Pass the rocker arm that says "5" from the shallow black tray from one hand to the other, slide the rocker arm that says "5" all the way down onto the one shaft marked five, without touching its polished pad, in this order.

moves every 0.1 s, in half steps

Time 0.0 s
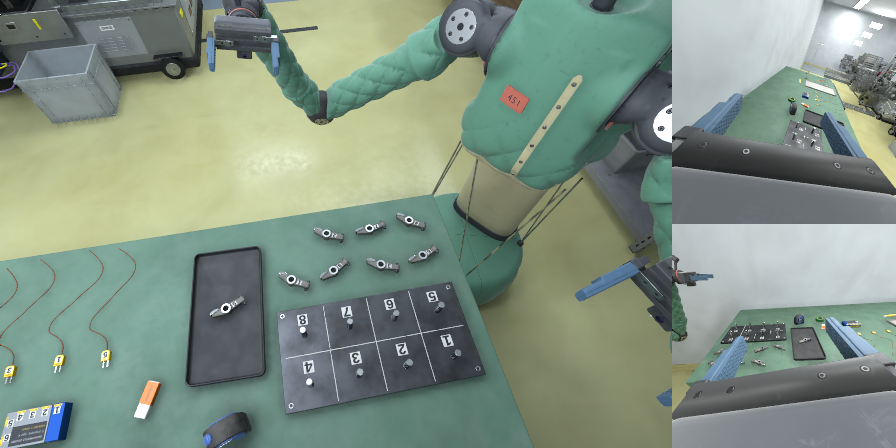C558 R457602403516507401403481483110e485708503 L582598274409507459459498591110e699698281

R503498500500500500460 L503498500
R502504487503504497460 L500504506500502497500
R501516469507512496460 L491514514503502492500
R499530443514520492460 L482528522505504485500
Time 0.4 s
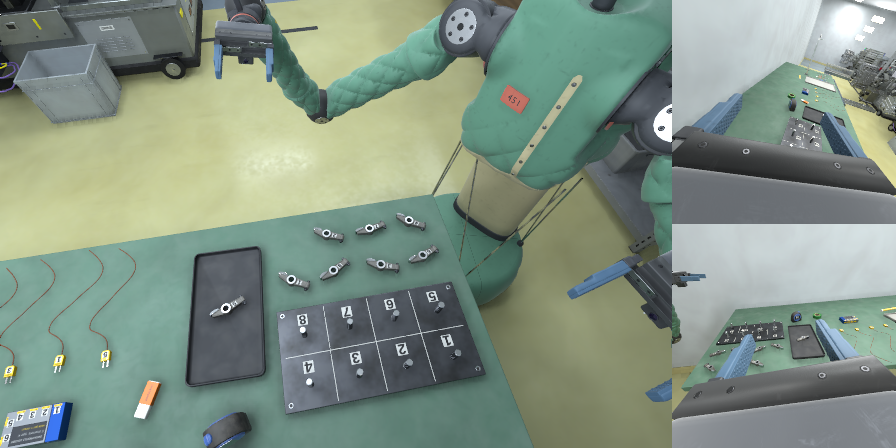C558 R456605398510511401402484488074e485708504 L580600276409512460460498592110e699697280

R495544419520528486471e486482502 L475540529506506478500
R494552404523534484500e479478490 L471552536508508471500
R494558398524538485500e472474474 L465560541509510466500
R496560394526540484500e469474452 L462564547509512463500
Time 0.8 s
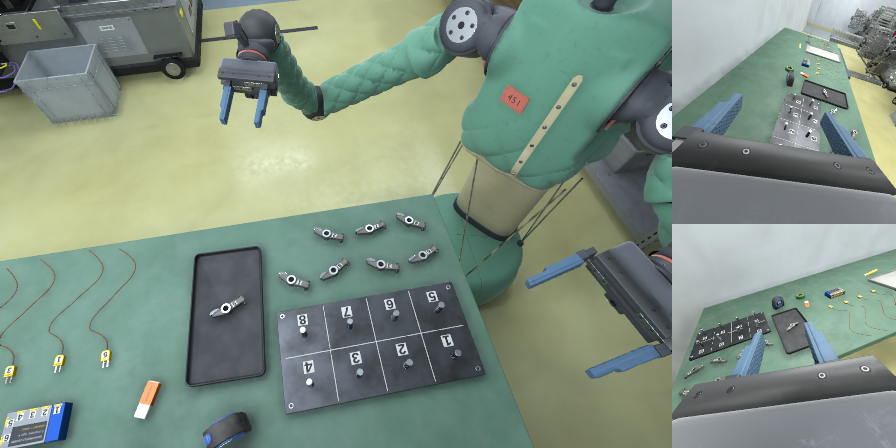C558 R455617377488528405401496512055e481703502 L572612284412534467466501594110e697691276

R496562394527540482500e467476427 L462566550509512463500
R496560397527538482500e469480406 L463564549509512463500
R497560398526538484500e475484392 L465564547512510464500
R497560395527540482500e479484379 L463564549512510464500
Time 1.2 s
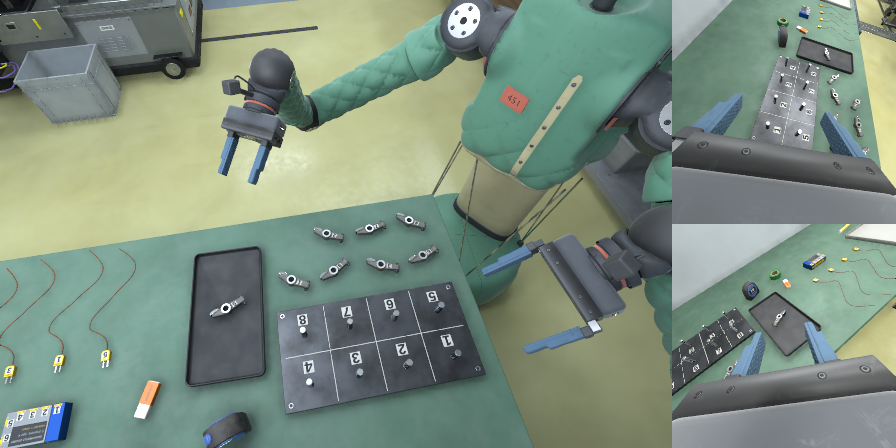C558 R453631354467549419408504539055e475699484 L564627294422559478473502596110e687685271

R499560397527540482500e488484368 L465562550509512463500
R500558401526540484500 L468558547508510468500
R503558401526538484500e479450393 L469552543508508473500e464478488
R504556405524534485500e460416428 L471548539506506480500e478474488
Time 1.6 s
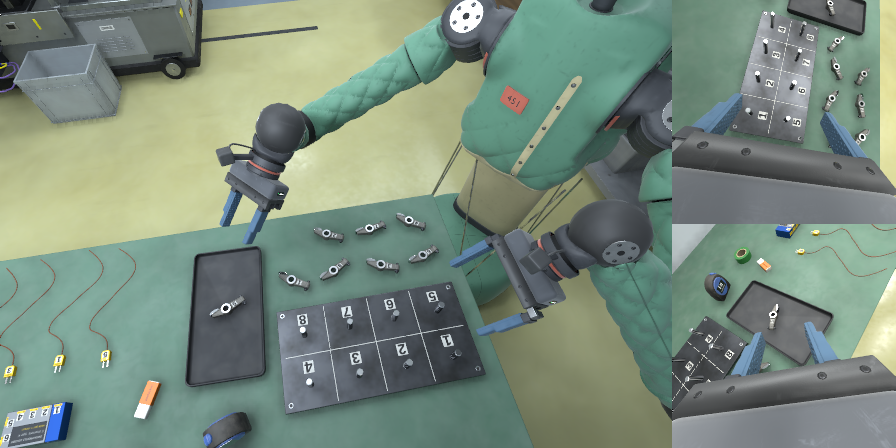C558 R453645331455567442423504564055e472693460 L556640303436576486480501598110e675682269

R501554419522530488500e458408449 L474542536505504487500e473494498
R500558434517524489500e467422457 L474538536505504490500
R499558441513520490500e477436461 L472534532503504492500
R501548452510514493500e484448466 L480528525502502493500
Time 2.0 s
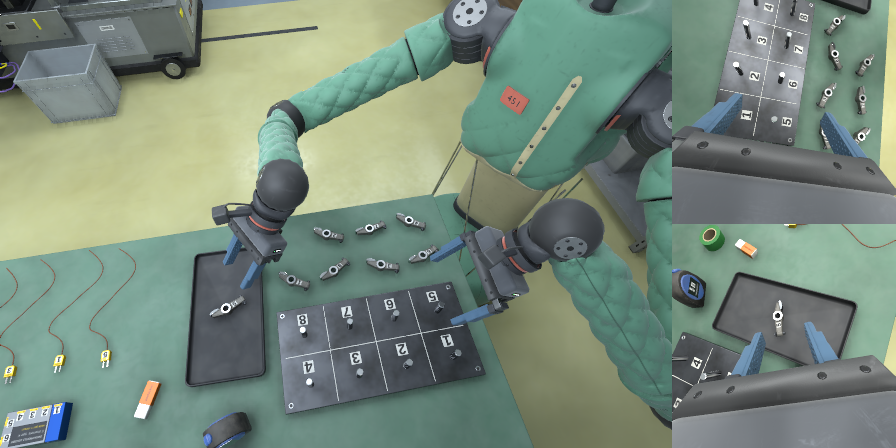C558 R453658317451577459436500577055e464675451 L550649309442581490483500599110e669682269

R502534465506510494500e488458476 L485520519502502496500e490498498
R502518482e493472484 L493510513e502490496
R502504496501502499500e499490493
L503498503500500500500
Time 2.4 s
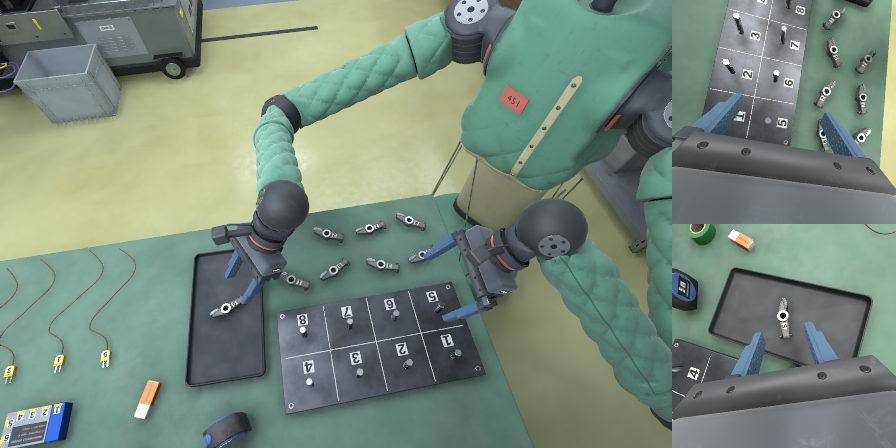C558 R453662313451579462439500579055e462669448 L548651311443582491483500599110e668681268

L501498501
hold
hold
hold
R503494503 L501492504
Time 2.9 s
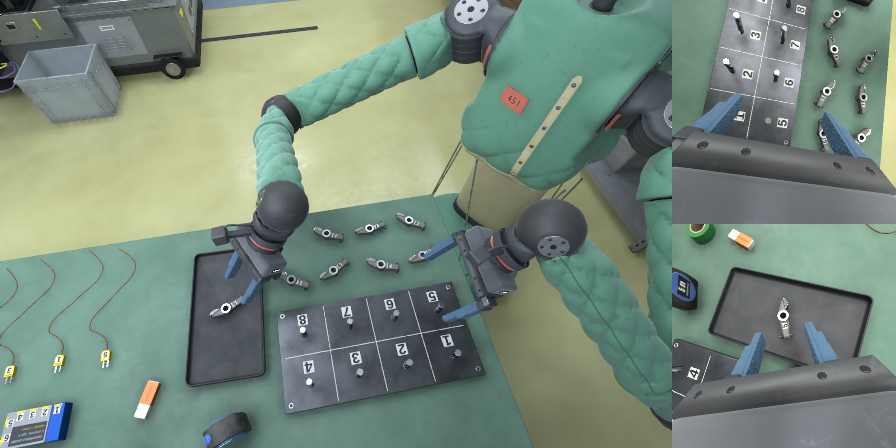C558 R453662313451579462439500579055e462669448 L548652311443582491483500599110e668681268

R501492504
hold
hold
R501502499500500500488
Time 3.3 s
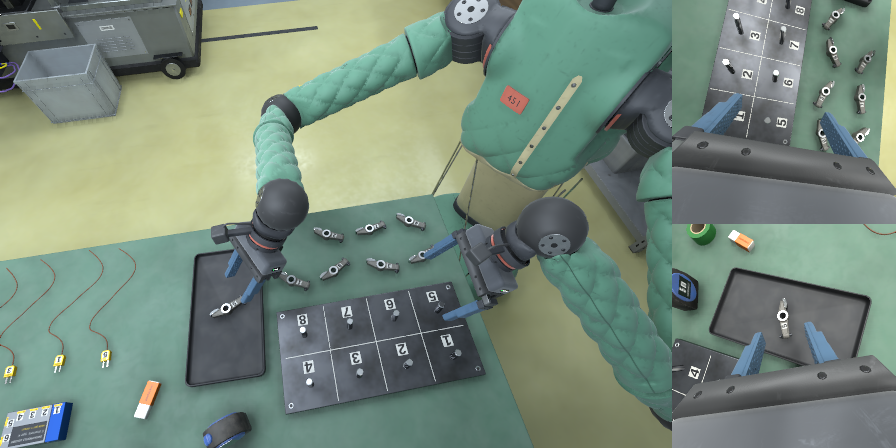C558 R453661313451579462439500579055e462668448 L548651312443582491483500599110e667681268

R497520494
R495540491
R492548491
R493546493
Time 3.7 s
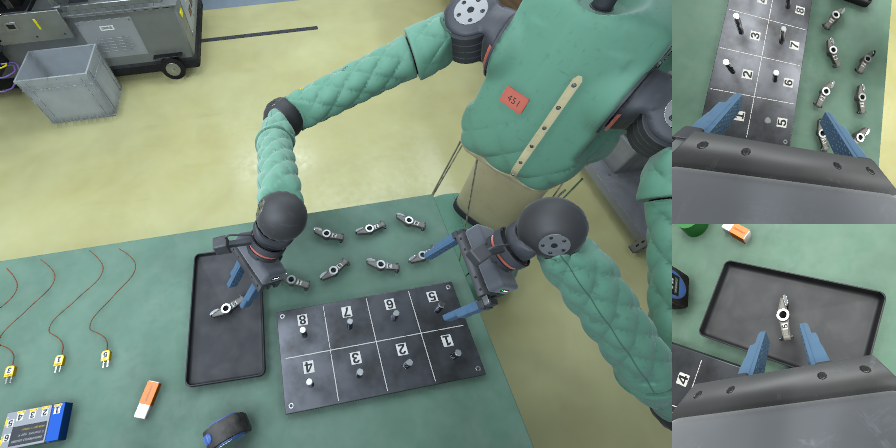C558 R452669311451579463439500579043e463672448 L548651311443582491483500599110e667681268

R497534497
R500526500
R501510501500502500500
hold
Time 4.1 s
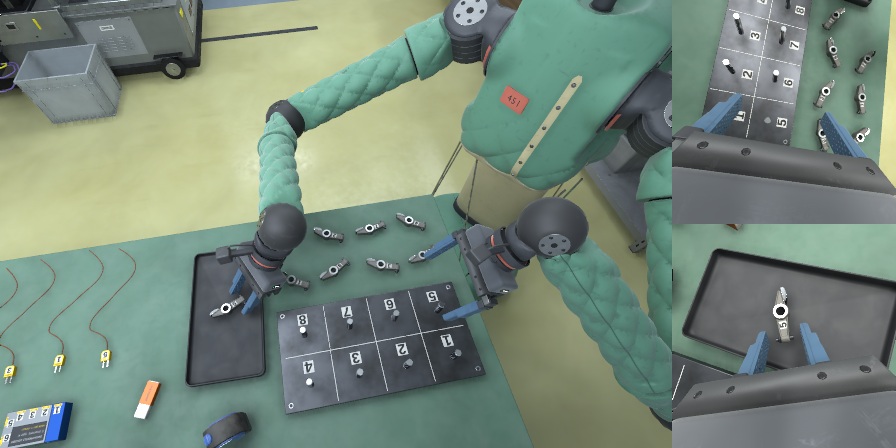C558 R451676311451579463439500579043e464674449 L548651312443582491483500599110e667681268

R501496501
hold
R501498501499500499460
R501496501499500499460
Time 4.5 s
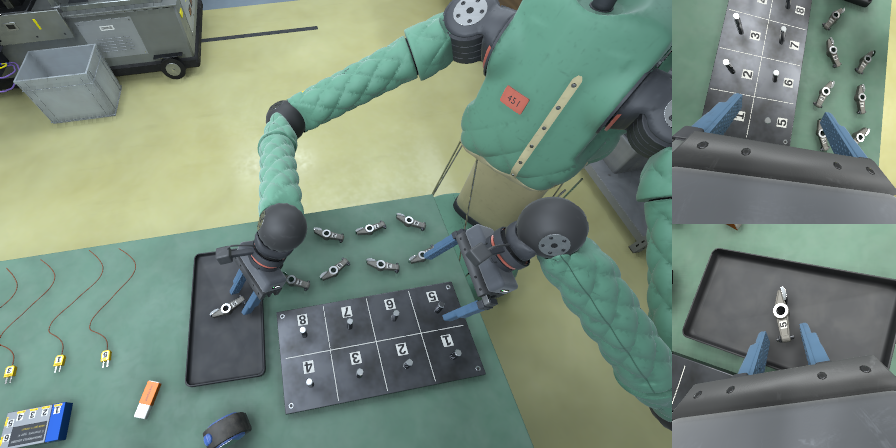C558 R451676311451579463439500579043e464674449 L548651311443582491483500599110e667681268

R501496501500500500460
R501496501499500501467
hold
R500496503500500500500
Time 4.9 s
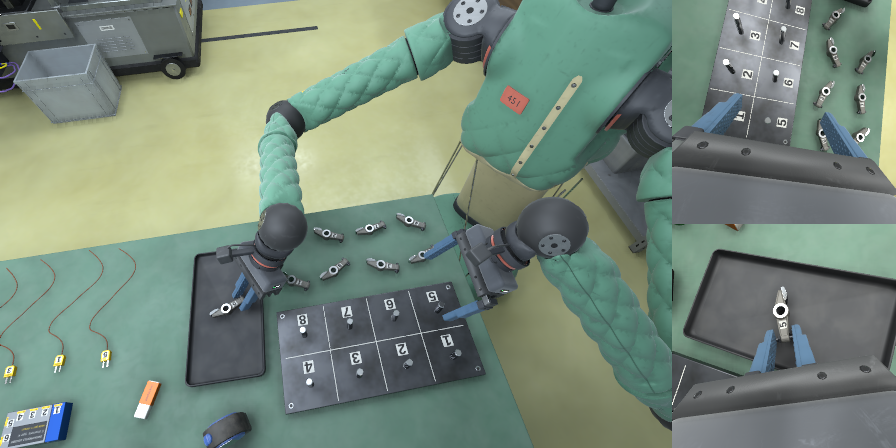C558 R451675311451579462439500579023e464675449 L548651311443582491483500599110e667681268

R501492501 L500496503500502500460
R507476502501496501500 L493494504497508500460
R514454503500490503500 L484492504493514501460
R522430506498482504500 L476488504491520503500
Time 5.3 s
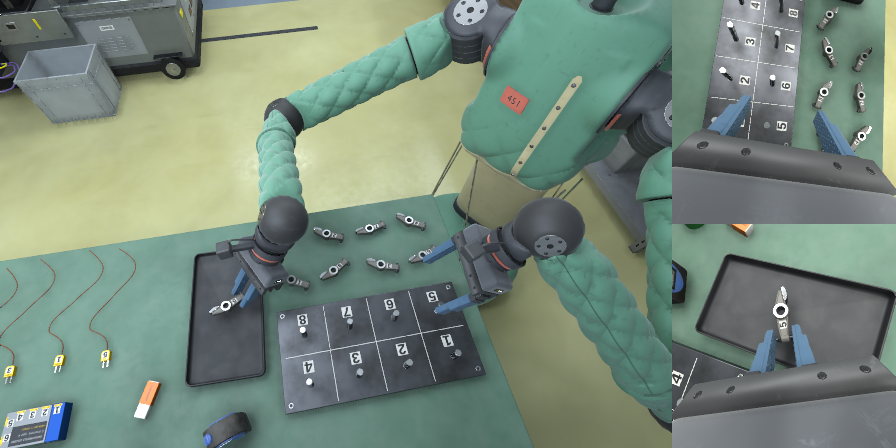C558 R452671311452578461437499577023e463672449 L546651312442581492489502599089e666680268

R532420508500476506500 L470486506490524504460
R546426508501464510500 L469486508490528504472
R558444509501452510500 L470486506490528504500
R565462510500446511500 L467484506490528504500
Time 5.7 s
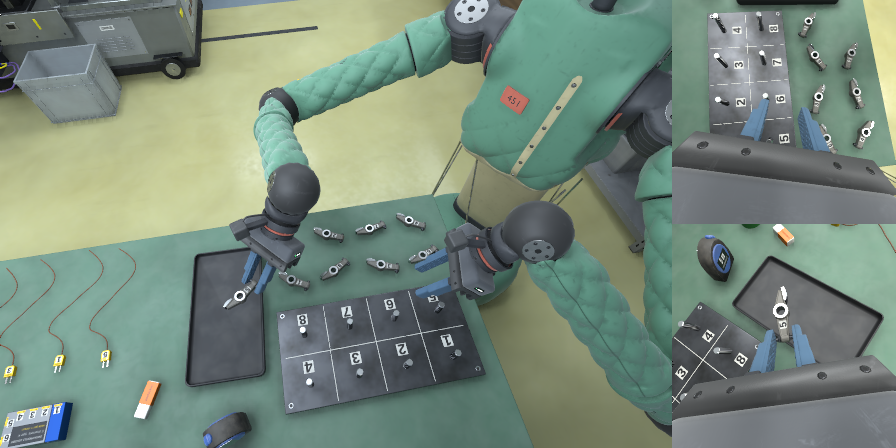C558 R463656313460575448416494554023e460666452 L539648313439579498511510599042e663678267

R565474510501444513500 L466484508490528504500
R563482512501444513500 L467486506490528504500
R565484510500444511500 L470486506490528504500
R566484512500444511500 L470484506490528504500
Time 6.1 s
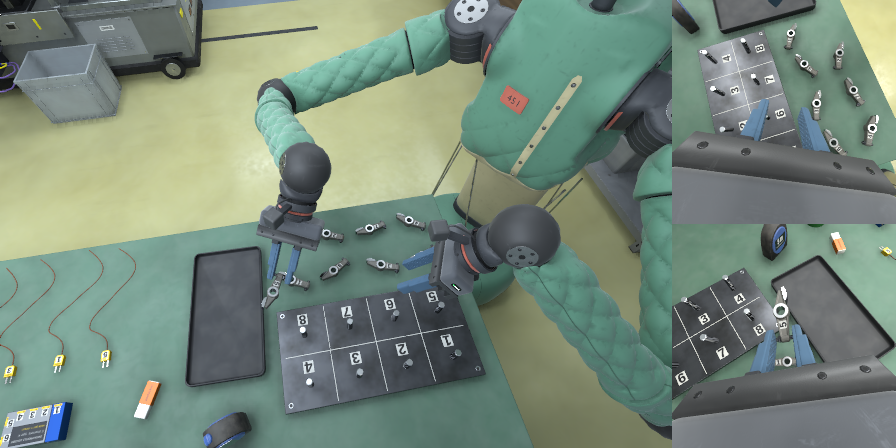C558 R477652315478573435403485516023e458664460 L532645314438578506531518593042e658676267

R566484512500444511500 L469486508489528503500
R565484513501446513500 L469486505490528504500
R566486515501446513500 L470486506490528504500
R568486513500444511500 L472486505490528504500
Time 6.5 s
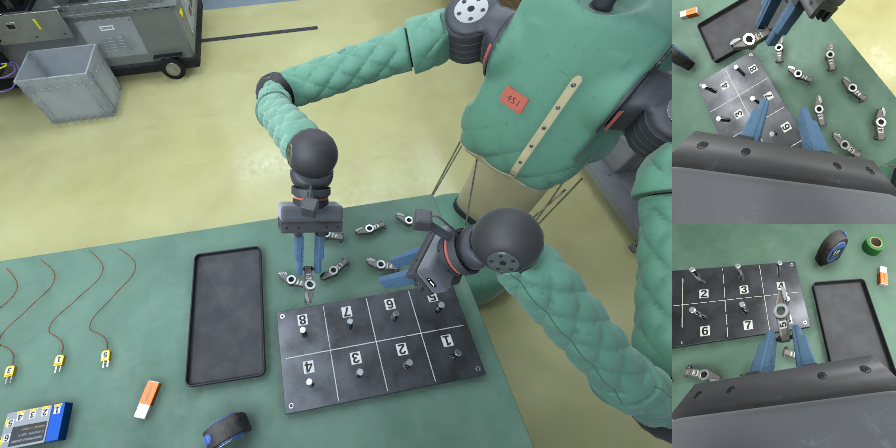C558 R491650318498572431406475477023e457662464 L525643315438577513549526583042e652673267

R566486515500444511500 L470486506490528504500
R566486515501444513500 L470486506490526504500
R565486516500448511500 L474486505491524503500
R558488514501454510500 L482490504491520503500
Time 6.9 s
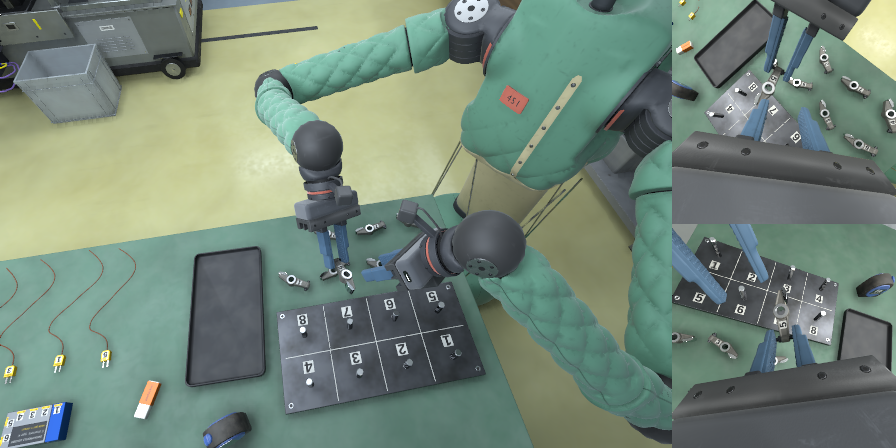C558 R504647321518573434425467443023e457660464 L518641316439577519564533570042e647671267

R545488513500462508500 L487492504494514503500
R525492506498478504500
hold
hold
hold
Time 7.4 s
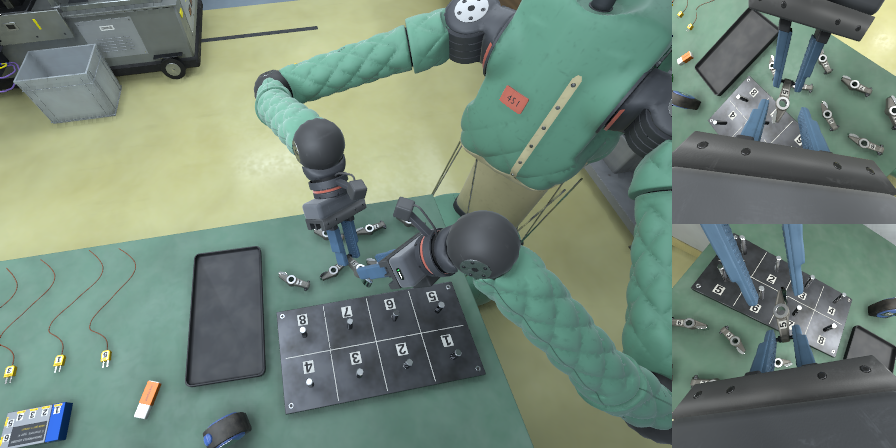C558 R508646322525573437434465433023e457660463 L517640316440577520566534567042e645670267

hold
hold
R504496499 L504496499
hold
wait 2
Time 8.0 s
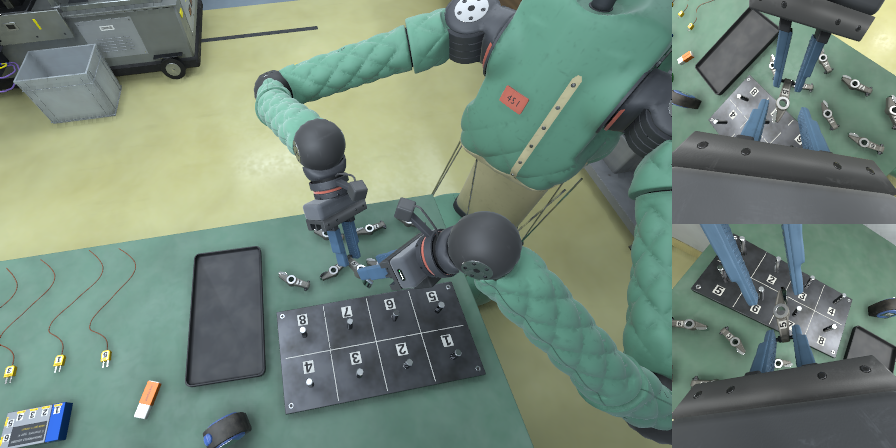C558 R509646322525573437434465433023e457660463 L517640316440577520566534567042e645670267

L491508505499502499500
L483518508499504499500
L481518509
L487514507e486518511
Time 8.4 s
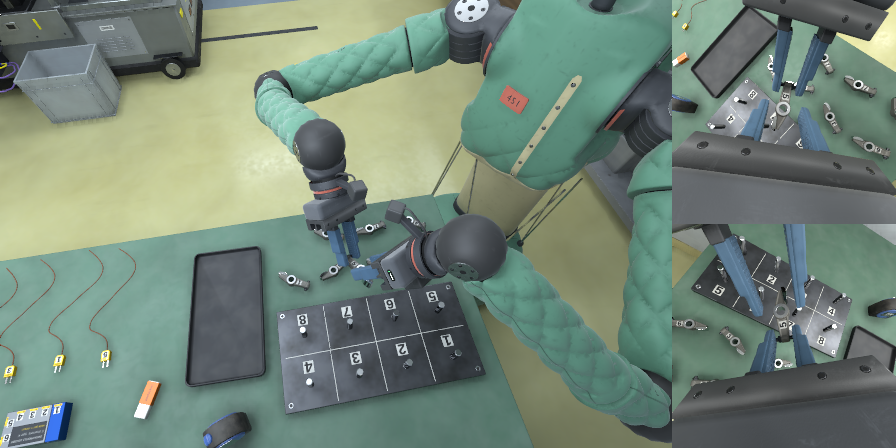C558 R509646322525573437434465433023e457660463 L514643317441578521568534565042e643671268

L491512505
L493510504
L497504503
hold
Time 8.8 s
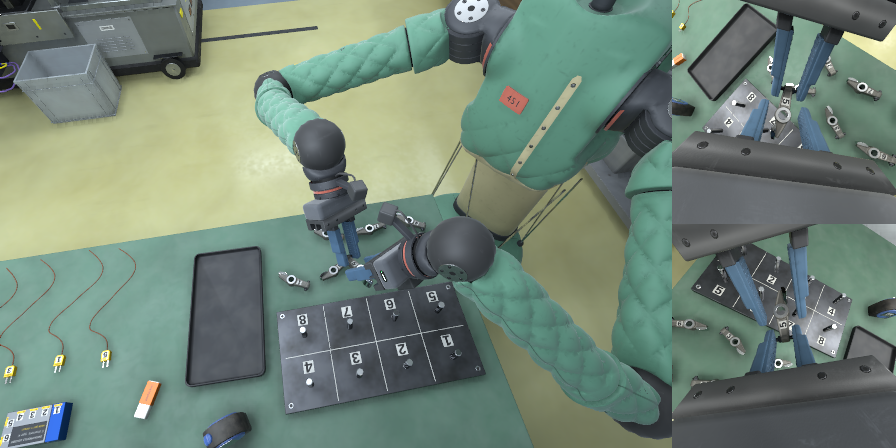C558 R509646322525573437434465433023e457660463 L512646318441578521568534565042e642673269

hold
L501498501499502501460
L501498501500502500460
L501498501500500500460
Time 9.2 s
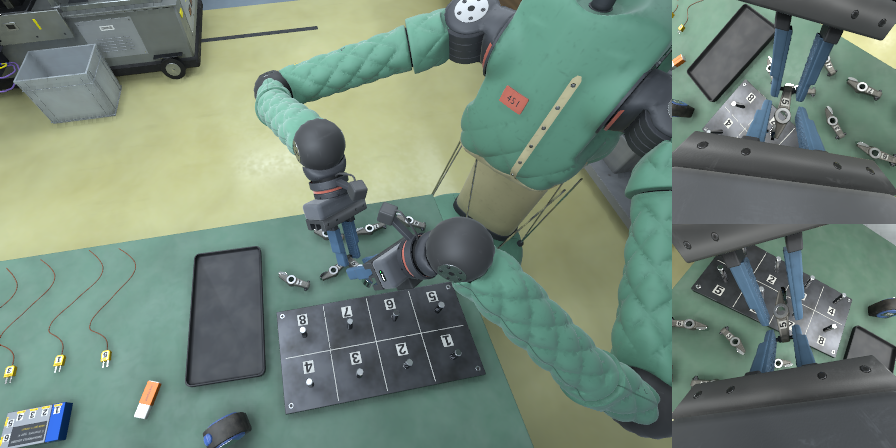C558 R509646322525573437434465433023e457660463 L512646318441578521568534565023e641673269

L501496501500498500466
hold
L503498500
L503498500
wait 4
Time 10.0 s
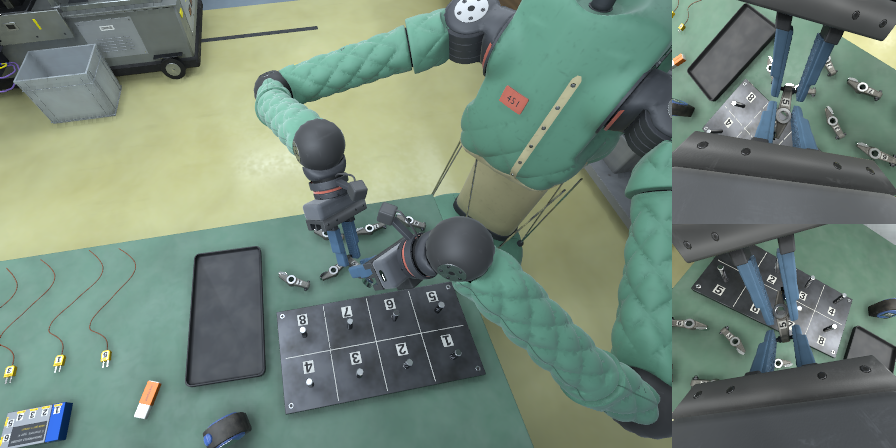C558 R509646322525574437434465433023e457660463 L512646318441578521568534565021e641673269

R503498500500500500527
hold
hold
hold
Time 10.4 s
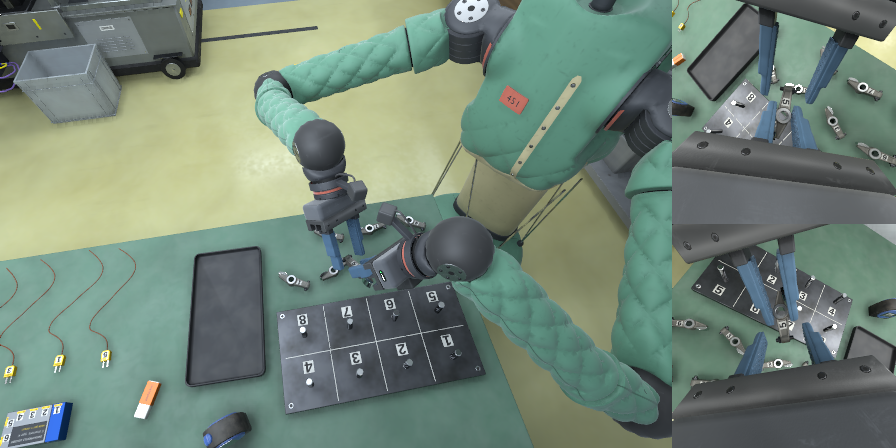C558 R509647322525574437434465433050e457660463 L512646318441578521568534565021e641673269

R500488508 L511496495500498500500
R494472522 L526498484503494500500
R482456542 L543502479507482499500
R467448561 L557508482513466496500
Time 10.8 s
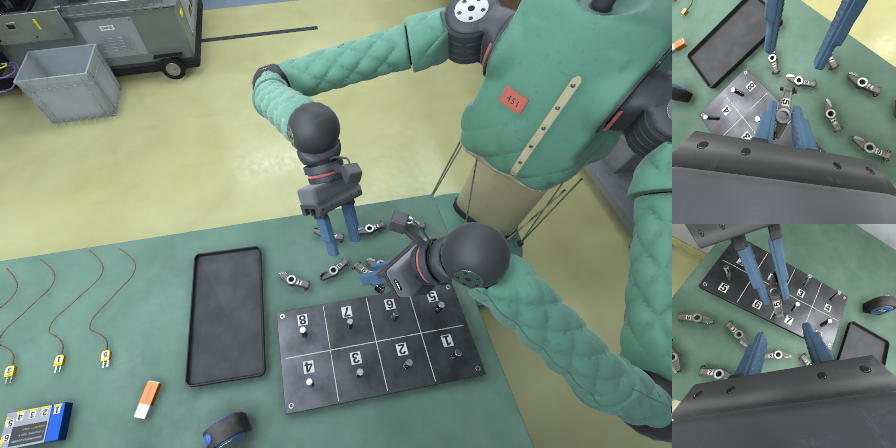C558 R505640328525573437434465433050e456657467 L518647314439578518561531573021e647674268

R457448574 L564512486516456496500
R453452575 L565514488517454495500
R459460564 L565514485517452495500
R473472545 L563514485517452495500e548524504
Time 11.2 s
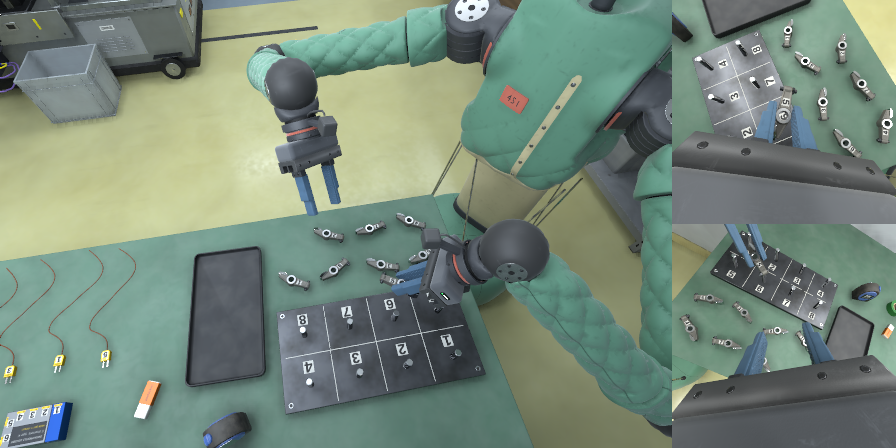C558 R496631342525573437434465433050e454652482 L532650311438578506532519593021e660678267

R484482526 L565516485517452495500
L565516485517454495500
L567516486517454495500
L565516488517454495500
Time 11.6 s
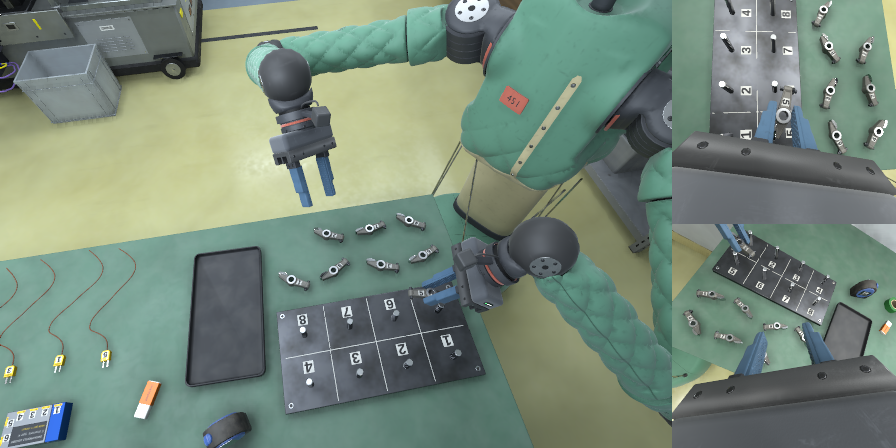C558 R494630345525573437434465433050e454651486 L546655308440580495498505600021e671681268

R503496500 L553518492514464495500
L533520494509478497500
L517524498504488499500
R501498501 L507524499
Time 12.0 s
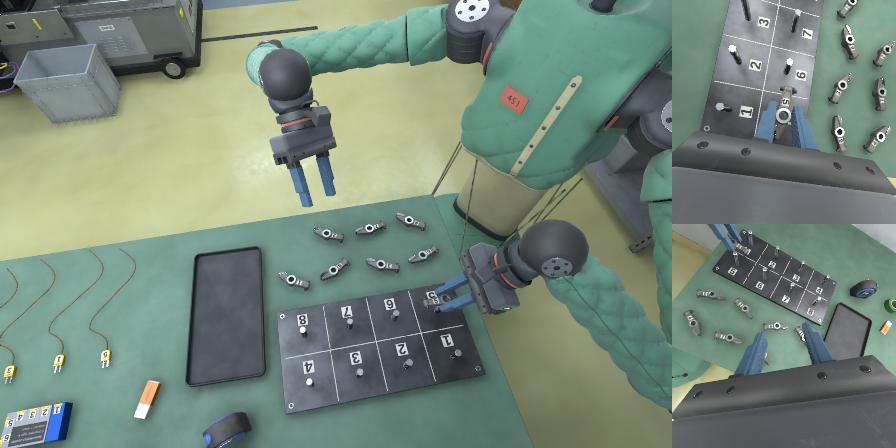C558 R494630344525574437434465433050e454651485 L552660307443582491483499599021e678684270

L503518500
hold
hold
hold
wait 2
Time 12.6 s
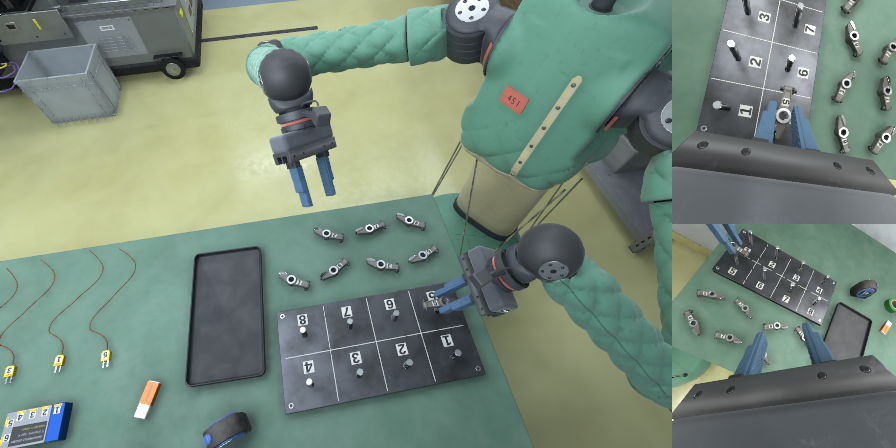C558 R494630345525574437434465433050e454651485 L552662307443582490483500599021e680685270

L500496503
hold
hold
hold
L501500501
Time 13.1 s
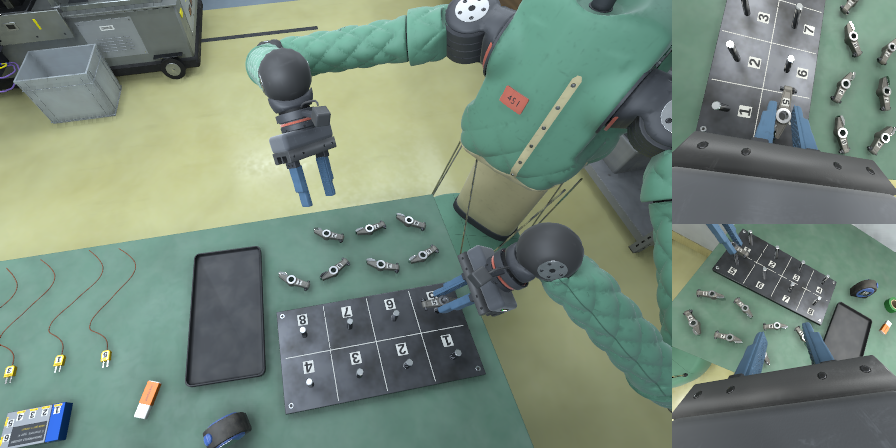C558 R494630345525574437434465433050e454651486 L552662307443582491483500599021e679685270

L503504500
L503508500
L503508500
L501508501
